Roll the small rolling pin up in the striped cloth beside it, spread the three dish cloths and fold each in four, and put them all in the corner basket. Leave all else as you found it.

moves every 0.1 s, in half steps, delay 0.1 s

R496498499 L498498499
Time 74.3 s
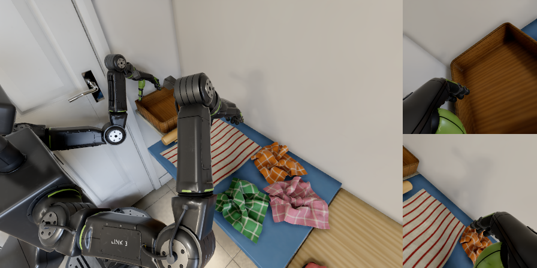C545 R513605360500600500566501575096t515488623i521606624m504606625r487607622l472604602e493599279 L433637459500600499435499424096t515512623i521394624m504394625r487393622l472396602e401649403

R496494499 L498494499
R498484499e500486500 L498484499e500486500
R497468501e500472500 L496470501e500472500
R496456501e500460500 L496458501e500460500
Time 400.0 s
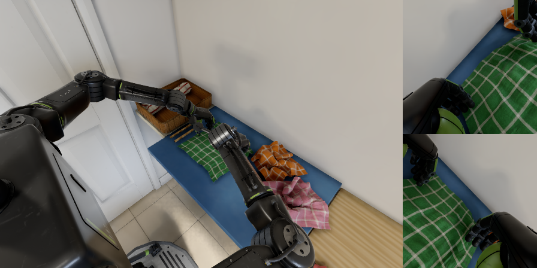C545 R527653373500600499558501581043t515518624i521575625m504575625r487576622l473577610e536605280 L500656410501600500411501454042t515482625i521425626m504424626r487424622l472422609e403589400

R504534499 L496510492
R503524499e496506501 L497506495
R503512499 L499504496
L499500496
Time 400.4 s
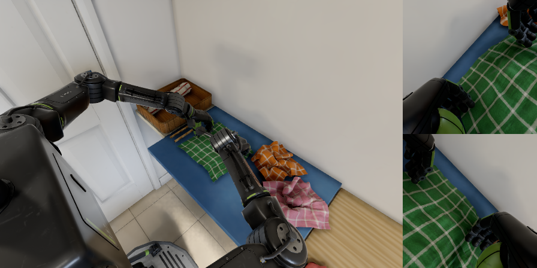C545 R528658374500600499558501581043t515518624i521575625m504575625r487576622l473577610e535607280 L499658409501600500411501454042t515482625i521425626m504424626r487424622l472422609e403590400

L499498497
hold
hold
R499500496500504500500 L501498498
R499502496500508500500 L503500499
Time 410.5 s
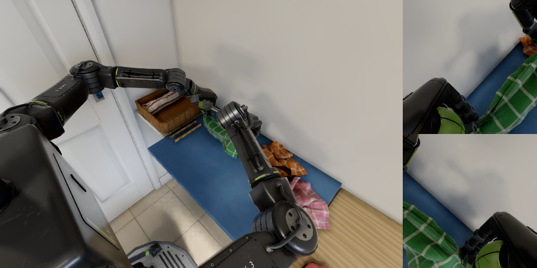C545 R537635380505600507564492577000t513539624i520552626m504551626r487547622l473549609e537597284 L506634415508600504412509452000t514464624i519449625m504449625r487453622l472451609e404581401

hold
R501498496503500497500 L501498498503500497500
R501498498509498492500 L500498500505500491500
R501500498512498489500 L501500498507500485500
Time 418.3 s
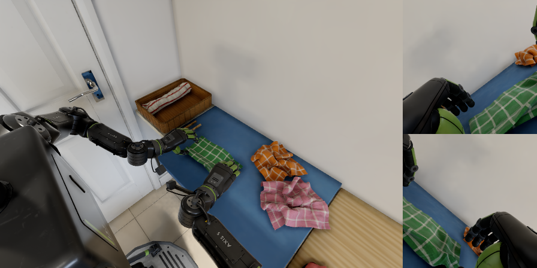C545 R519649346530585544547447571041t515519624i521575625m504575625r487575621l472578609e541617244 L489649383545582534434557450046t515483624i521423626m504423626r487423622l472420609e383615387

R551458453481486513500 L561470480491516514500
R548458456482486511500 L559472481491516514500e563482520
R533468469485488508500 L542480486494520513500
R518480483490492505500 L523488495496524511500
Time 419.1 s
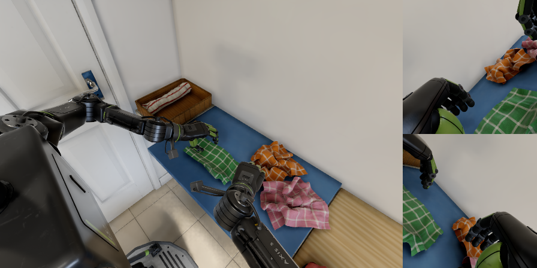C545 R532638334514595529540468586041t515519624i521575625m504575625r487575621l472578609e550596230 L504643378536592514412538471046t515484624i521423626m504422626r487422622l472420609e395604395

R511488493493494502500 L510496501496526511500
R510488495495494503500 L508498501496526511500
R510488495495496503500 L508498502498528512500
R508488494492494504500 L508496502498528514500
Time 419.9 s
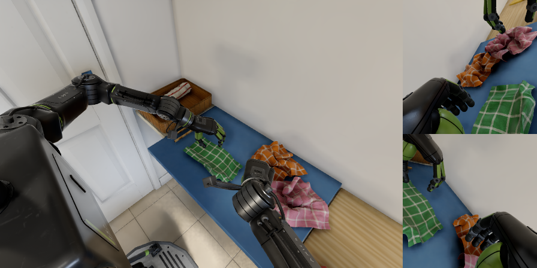C545 R536635332508597521534478591041t515519624i521575625m504575625r487575621l472578609e551589227 L508643379520598500402520508046t515484624i521423626m504422626r487422622l472420609e403588400

R503492497496496501500 L503502499501528509500
R504494495496498501500 L501502498502528507500
L498504499504528508500
R501496496497498501500 L499504497504530508500
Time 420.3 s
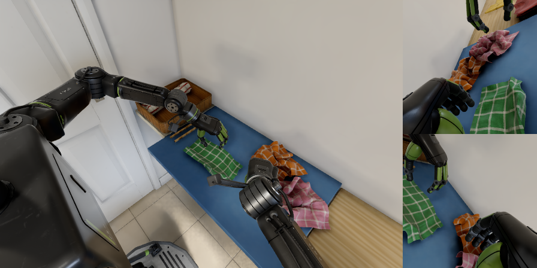C545 R537633331506598518532481593041t515519624i521575625m504575625r487575621l472578609e552587227 L509643379513599497405513528046t515484624i521423626m504422626r487422622l472420609e407585400

R501496496497498501500 L499504497504530508500
R501496496497498501500 L501504498504530508500
R501496496496498501500 L501504498504530508500
R501496496 L501504498502528507500
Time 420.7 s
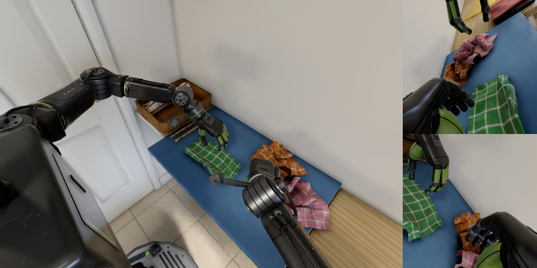C545 R538633331505599516531483594041t515519624i521575625m504575625r487575621l472578609e552586227 L509645379507600498413507548046t515484624i521423626m504422626r487422622l472420609e413587400

R501496496 L499502497502526507500
R501496496497500501500 L499502497503524505500
R499496496497498501500 L498502499503520505500
R499496497 L500500500503514503500
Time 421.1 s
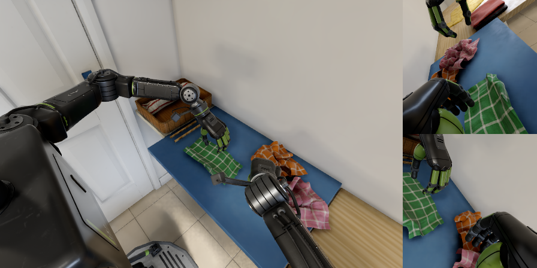C545 R538633330504599514531485594041t515519624i521575625m504575625r487575621l472578609e552585227 L509646379502600499422502563046t515484624i521423626m504422626r487422622l472420609e417588399

hold
L498498499500502500500
R498498499
hold
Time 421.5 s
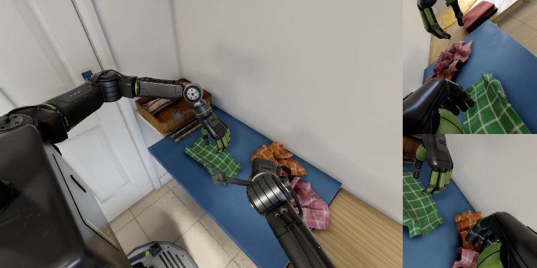C545 R538633330504599514530486594041t515519624i521575625m504575625r487575621l472578609e552585227 L509646379500600500426501568046t515484624i521423626m504422626r487422622l472420609e419588398

L499498497
hold
hold
R497498501
hold
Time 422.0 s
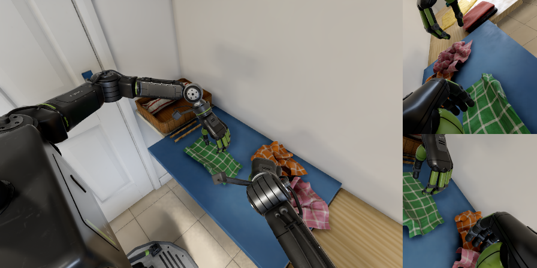C545 R539633330504599514530486594041t515519624i521575625m504575625r487575621l472578609e552585227 L509646379500600499426501568046t515484624i521423626m504422626r487422622l472420609e419588398

hold
hold
L499514497
L499530496500502500500
L502540492e513514494
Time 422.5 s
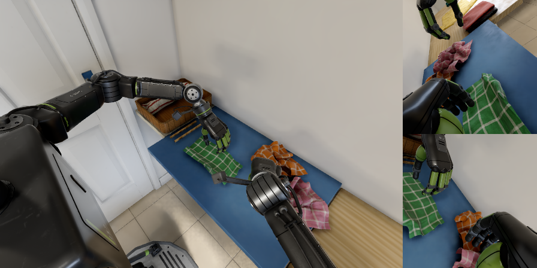C545 R538633330504599514530486594041t515519624i521575625m504575625r487575621l472578609e552585227 L509647379500600500426501568046t515484624i521423626m504422626r487422622l472420609e419589398

L502538492
L502536492500502500500
L500534494
L499520496
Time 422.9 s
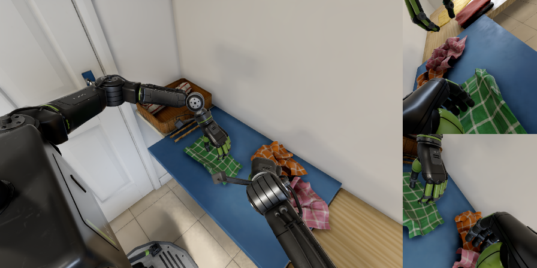C545 R539633330504599514530486594041t515519624i521575625m504575625r487575621l472578609e552585227 L510656377500600499427500569046t515484624i521423626m504422626r487422622l472420609e421592397

L498506499501500498500
hold
hold
hold
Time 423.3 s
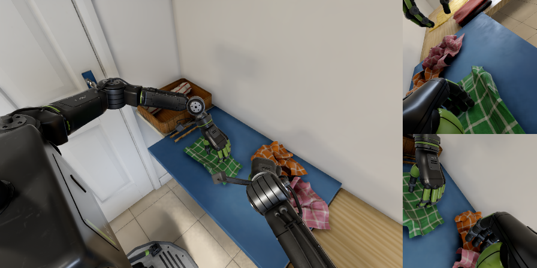C545 R538633330504599514530486594041t515519624i521575625m504575625r487575621l472578609e552585227 L510659377501600499428501569046t515484624i521423626m504422626r487422622l472420609e421594396

hold
hold
L497498501
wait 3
L498504499
L498510499
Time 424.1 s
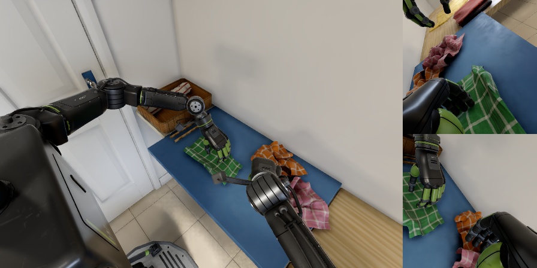C545 R538633330504599514530486594041t515519624i521575625m504575625r487575621l472578609e552585227 L510659377501600499427501569046t515484624i521423626m504422626r487422622l472420609e421594396

L499514497
L499514497
hold
L496506499
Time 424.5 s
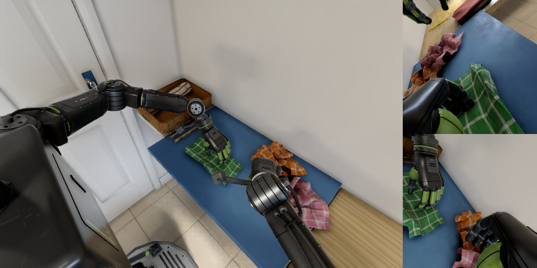C545 R538633330504599514530486594041t515519624i521575625m504575625r487575621l472578609e552585227 L510661377501600499427501569046t515484624i521423625m504423625r487422622l472420609e422596396

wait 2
Lt500494500i500505500m500505500r500505500l500506500
hold
Li500505500m500505500r500505500l500506500
Lt500495500i500506500m500505500r500505500l500506500
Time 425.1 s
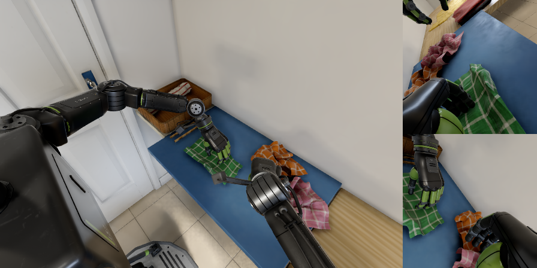C545 R538633330504599514530486594041t515519624i521575625m504575625r487575621l472578609e552585227 L510661377501600499427501569038t515480624i521427626m504427625r487427622l472425609e422596396

Lm500505500r500505500l500506500
Lt500496500i500506500m500505500r500505500l500505500
Lt500496500i500506500m500505500r500505500l500505500
Lt500495500i500506500m500505500r500505500l500505500
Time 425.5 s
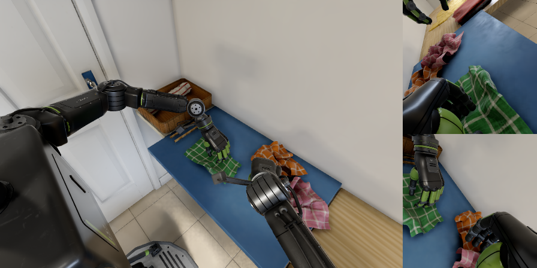C545 R538633330504599514530486594041t515519624i521575625m504575625r487575621l472578609e552585227 L510661377501600499427501569030t515477624i521432626m504433625r487433622l472432609e422596396

Lt500495500i500506500m500505500r500505500l500505500
Lt500495500i500506500m500505500r500505500l500505500
Lt500494500i500506500m500505500r500505500l500505500
Lt500494500i500506500m500505500r500505500l500505500
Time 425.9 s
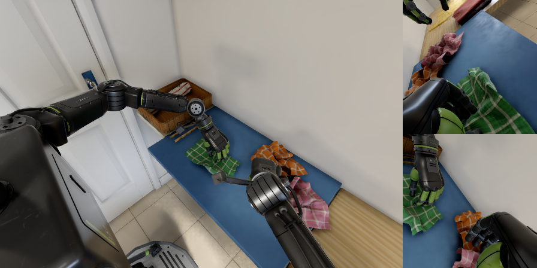C545 R538633330504599514530486594041t515519624i521575625m504575625r487575621l472578609e552585227 L510661377501600499427501569020t515474625i521438626m504438625r487438622l472437609e422596396

Lt501494500i500506500m500505500r500505500l500505500
Lt501493499i500507499m500505500r500505500l500505500
Lt501493499i500507499m500505500r500505500l500505500
Lt500493499i500506499m500505500r500506500l500505500
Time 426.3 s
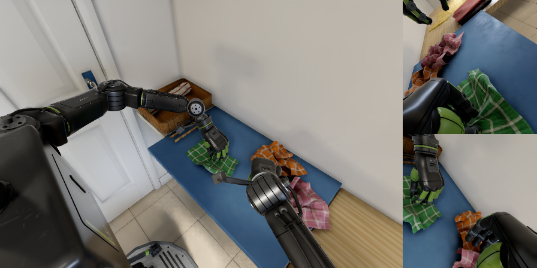C545 R538633330504599514530486594041t515519624i521575625m504575625r487575621l472578609e552585227 L510661377501600499427501569008t515468625i521446626m504445625r487445622l472444609e422596396

Lt500497500i500506499m500505500r500506500l500505500
Li500504499m500501499r500506500l500504500
Lt501488497i499505498m500503499
Lt501479493i499509496m500505497
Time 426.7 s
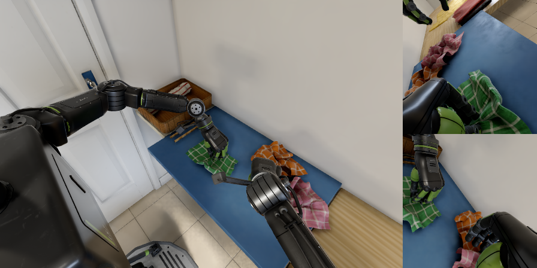C545 R539633330504599514530486594041t515519624i521575625m504575625r487575621l472578609e552585227 L510661377501600499427501569005t515468625i521450626m504447625r487452622l472450609e422596396

Lt502473490i498512495m500507497l500501500
hold
Lt502476491
Li500514494
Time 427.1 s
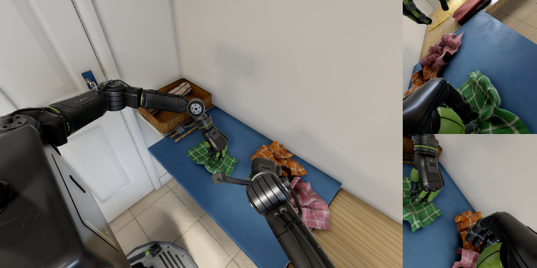C545 R538633330504599514530486594041t515519624i521575625m504575625r487575621l472578609e552585227 L510661377501600499427501569002t515465625i519448626m503448625r487454622l472451609e422596396

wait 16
L496500501
L496492501
L497482501m501506497
L498474499
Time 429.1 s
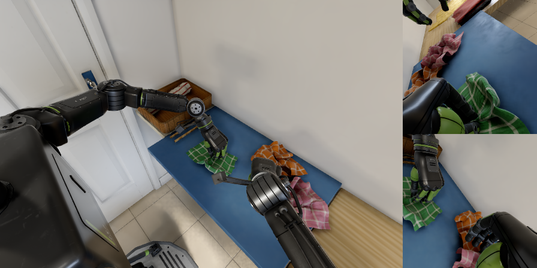C545 R539633330504599514530486594041t515519624i521575625m504575625r487575621l472578609e552585227 L510660377501600499428501569001t514464625i518448626m503449625r487454622l472451609e421595396

L497468497
L496468499
L498468499
L500470500
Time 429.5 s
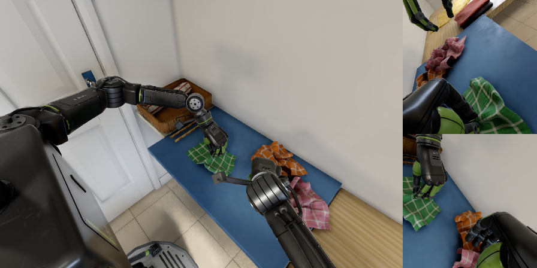C545 R538633330504599514530486594041t515519624i521575625m504575625r487575621l472578609e552585227 L510655377501600500428501569001t514464625i518447626m504449625r487454622l472451609e421593397

L500474500
L498482499e503486503
hold
hold
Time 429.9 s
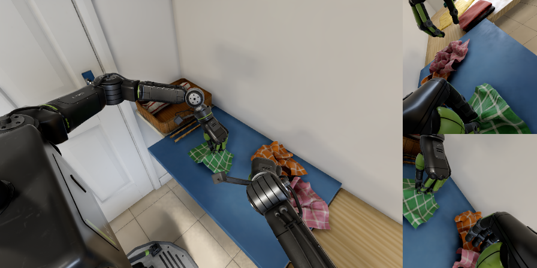C545 R539633330504599514530486594041t515519624i521575625m504575625r487575621l472578609e552585227 L510650377501600499428501569001t514464625i518447626m504449625r487454622l472451609e420590398

L497498497
hold
L498498499
hold
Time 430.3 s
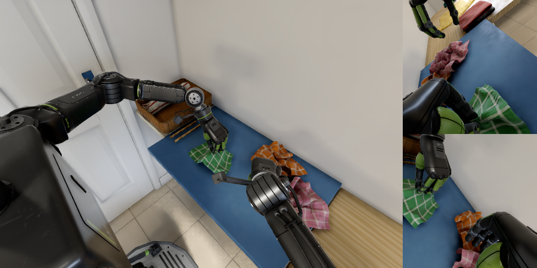C545 R538633330504599514530486594041t515519624i521575625m504575625r487575621l472578609e552585227 L510650377501600499428501569001t514464625i518447626m504449625r487454622l472451609e420590398

hold
L499486497499500497500
L501472496496498494500
L504460495492496493500
L504452493490496491500
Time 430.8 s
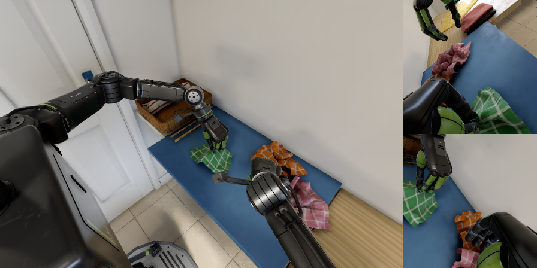C545 R538633330504599514530486594041t515519624i521575625m504575625r487575621l472578609e552585227 L510646377503600497427504568001t514464625i518447626m504449625r487454622l472451609e419589398

L504448493491496489500
L504452493489496488500
L507468490486496485500
L511484485483496480500
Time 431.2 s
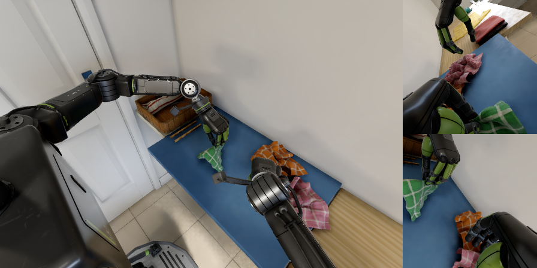C545 R538633330504599514530486594041t515519624i521575625m504575625r487575621l472578609e552585227 L512636375512599490426516565001t514464624i518447626m504449625r487454622l472451609e415589399

L512492483481494479500
L512492483481494479500e487526496
L511492485483494480500
L511494487485494481500
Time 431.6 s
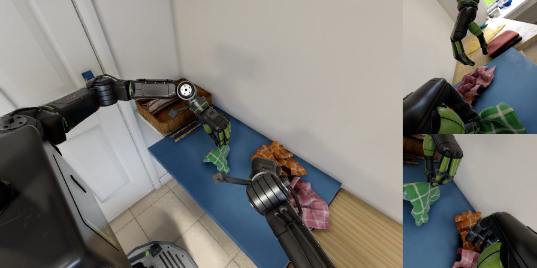C545 R538633330504599514530486594041t515519624i521575625m504575625r487575621l472578609e552585227 L516634371527594478427535559001t514464624i518447626m504449625r487454622l472451609e412595398

L506496489488496486500
L505496491491498489500
hold
L499498496499500497500
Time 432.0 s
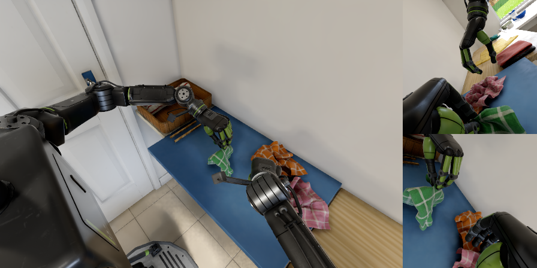C545 R538633330504599514530486594041t515519624i521575625m504575625r487575621l472578609e552585227 L518634369537588471430547554001t514463624i518447626m504449625r487454622l472451609e410599397

hold
L498498499
hold
hold
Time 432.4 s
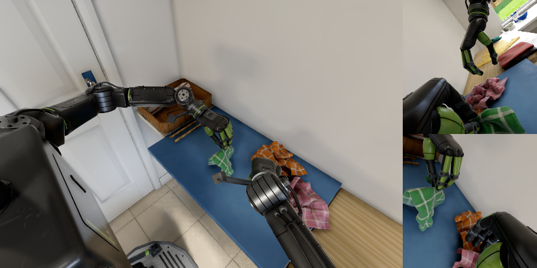C545 R538633330504599514530486594041t515519624i521575625m504575625r487575621l472578609e552585227 L518634369537588471430547554001t514463624i518447626m504449625r487454622l472451609e410599397

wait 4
L492504504
L487510508499502497500
L481516515
L477520520497504497500
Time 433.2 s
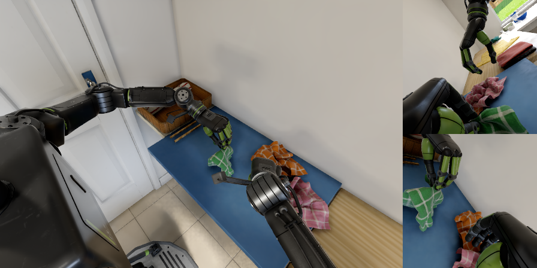C545 R538633330504599514530486594041t515519624i521575625m504575625r487575621l472578609e552585227 L516635370538588470431548554001t514463624i518447626m504449625r487454622l472451609e408601396

L476520524497504497500
L476522522499504497500
L477520520499504497500
L474520521500504500500
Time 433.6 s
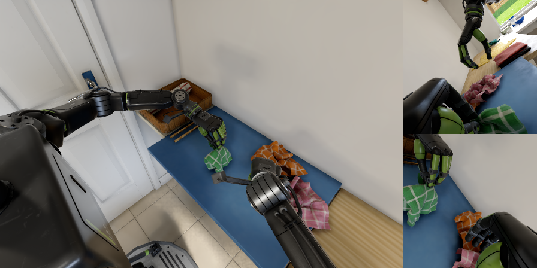C545 R538633330504599514530486594041t515519624i521575625m504575625r487575621l472578609e552585227 L512640375538587468433550555001t514463624i518447626m504449625r487454622l472451609e406604395

L474518521500504500500
L476520522e491498501
L476520522500502500500e492502499
L476518524e492506498
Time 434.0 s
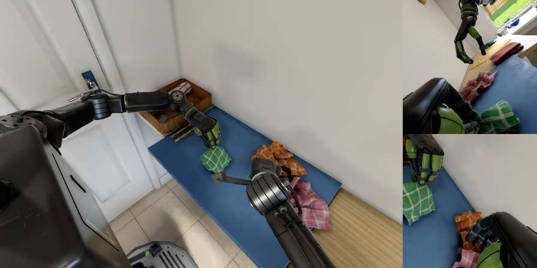C545 R538633330504599514530486594041t515519624i521575625m504575625r487575621l472578609e552585227 L506645380538586467435550557001t514463624i518447626m504449625r487454622l472451609e403605395

L475520519e492508498
L477522520
L477522520
L476520522
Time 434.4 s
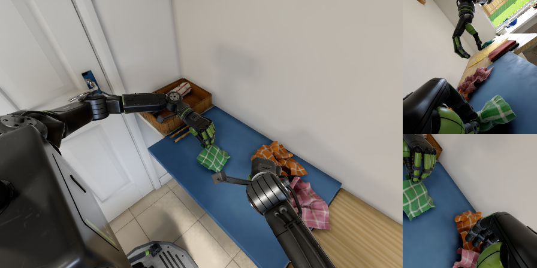C545 R538633330504599514530486594041t515519624i521575625m504575625r487575621l472578609e552585227 L501650385538587467435550557001t514463624i518447626m504449625r487454622l472451609e400607394

L474520521
L476520522
L479518519
L480516517
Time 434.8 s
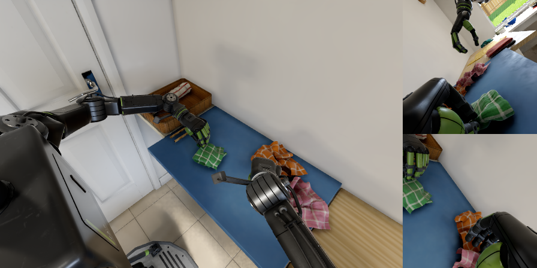C545 R538633330504599514530486594041t515519624i521575625m504575625r487575621l472578609e552585227 L496655390538587467435550557000t514463624i518447626m504449625r487454622l472451609e398609393

L483512513
L489508509
L492504504
hold
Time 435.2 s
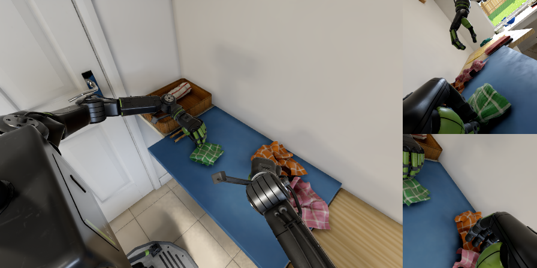C545 R538633330504599514530486594041t515519624i521575625m504575625r487575621l472578609e552585227 L494657393538587467435550557001t514463624i518447626m504449625r487454622l472451609e398609393

hold
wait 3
L501498496
hold
hold
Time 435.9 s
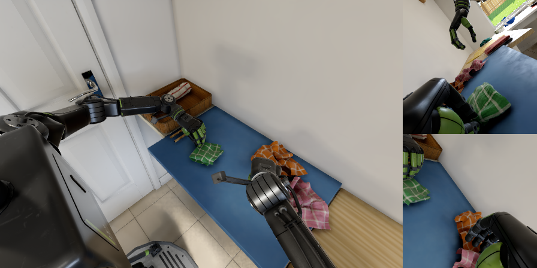C545 R538633330504599514530486594041t515519624i521575625m504575625r487575621l472578609e552585227 L494658393538587467435550557001t514463624i518447626m504449625r487454622l472451609e398609393

hold
L502486494504498499500
L507474492509494499500
L511464487513490498500e475472511
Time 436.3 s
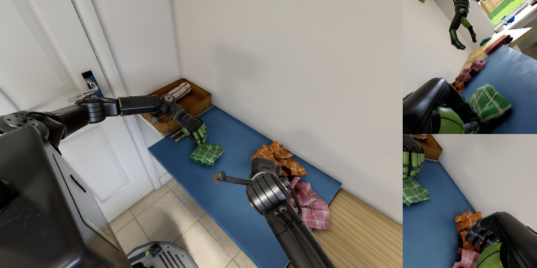C545 R538633330504599514530486594041t515519624i521575625m504575625r487575621l472578609e552585227 L494656392538587469435549557000t514463624i518447626m504449625r487454622l472451609e397609393

L512458483515488499500e473468512
R499498497 L512454483515486499500
L511458485515488499500
L508466488513490498500
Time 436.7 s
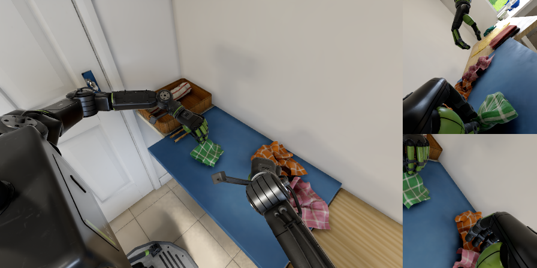C545 R538633330504599514530486594041t515519624i521575625m504575625r487575621l472578609e552585227 L497648390541589482430543556001t514463624i518447626m504449625r487454622l472451609e392603395

L507476492509494499500
L504486495504496499500
hold
hold
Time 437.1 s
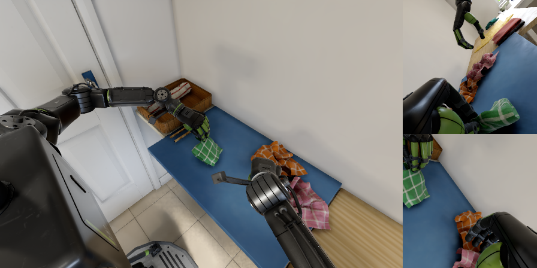C545 R538633330504599514530486594041t515519624i521575625m504575625r487575621l472578609e552585227 L499644389542590489427540556001t514463624i518447626m504449625r487454622l472451609e390600396

hold
R499496497e501488504 L499496497
R499484497e501478503 L499484497e502486501
R498466499e501468503 L499466497e502470501
